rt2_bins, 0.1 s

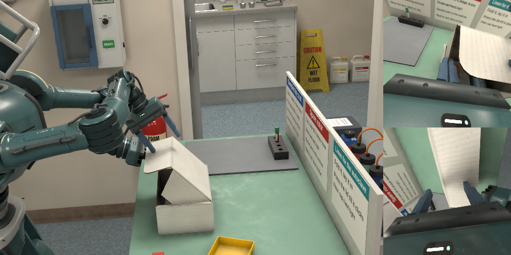R 484 18 1122, 50 -2 -87, -87 1 -50, 76. L 484 99 1028, 94 -4 -35, -4 -100 0, 2. Base. Camera 504 -1392 1716, 4 93 -37, 100 -7 -7

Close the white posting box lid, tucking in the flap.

0 128 128 127 128 128 128 78 128 128 128 128 128 128 255 128 128 128
